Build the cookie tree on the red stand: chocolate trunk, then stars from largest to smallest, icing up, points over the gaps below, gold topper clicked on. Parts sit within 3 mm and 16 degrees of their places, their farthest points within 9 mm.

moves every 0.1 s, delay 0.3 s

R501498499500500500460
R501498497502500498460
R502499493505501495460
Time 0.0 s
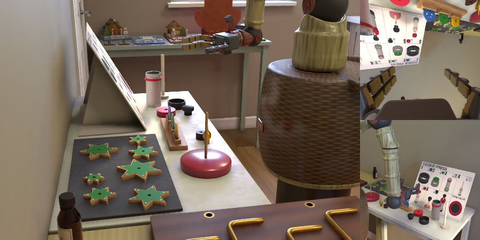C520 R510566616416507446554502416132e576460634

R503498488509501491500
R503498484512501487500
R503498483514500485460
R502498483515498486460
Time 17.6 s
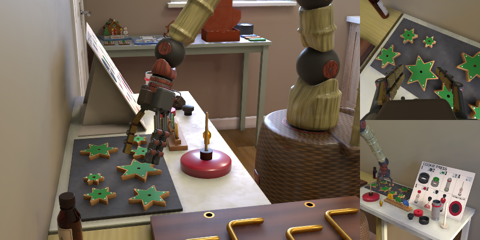C520 R470616497470589465432507573095e557477545

R501499501
hold
R501502501
R501508501499500500500
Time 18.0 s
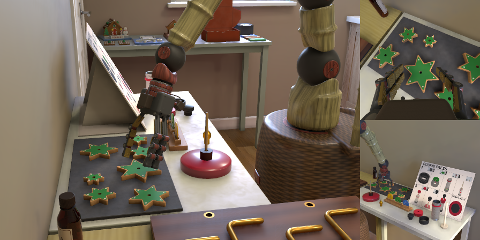C520 R471617497470588465432506573095e557478545

R500512501
R500510501
R501505501
hold
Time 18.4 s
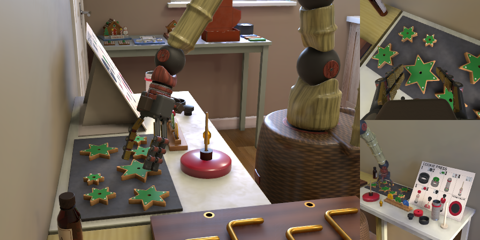C520 R471621497470588464432507573095e555480545

hold
hold
hold
R500498501500500501480
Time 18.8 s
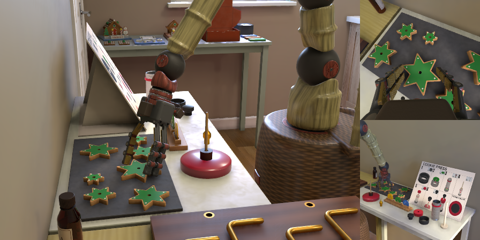C520 R471623497470588464432507573095e555481545

hold
hold
R501498501
hold
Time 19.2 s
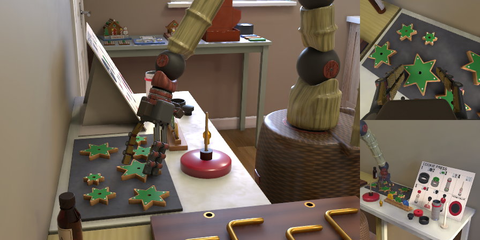C520 R470622497469588464432506573095e555481545

hold
hold
hold
R501499501500500500496
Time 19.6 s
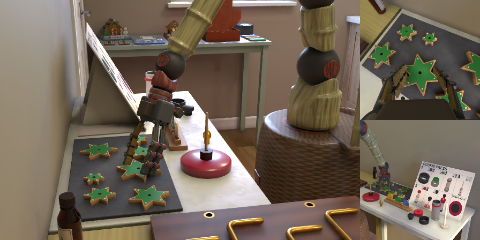C520 R470622497469588464432506573079e555481545

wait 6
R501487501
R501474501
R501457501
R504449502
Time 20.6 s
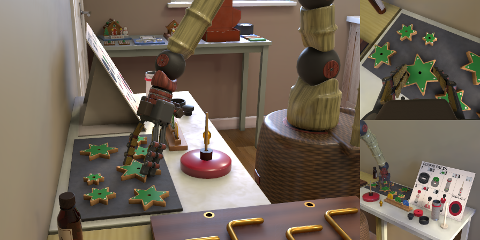C520 R471622497469588464432506573079e555480545

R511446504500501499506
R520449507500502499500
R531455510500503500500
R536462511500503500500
